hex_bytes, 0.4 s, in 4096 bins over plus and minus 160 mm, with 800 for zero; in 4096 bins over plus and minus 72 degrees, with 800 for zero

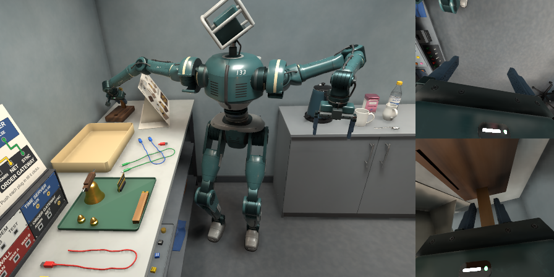R -613 669 1759, 11 74 66, -99 -1 17, 40. L 451 514 927, 0 100 0, 95 0 -32, 110. Base. Camera 750, -2 49 87, 100 4 0

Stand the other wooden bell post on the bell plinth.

8247D8689800800800A31800800800800800800000800800800
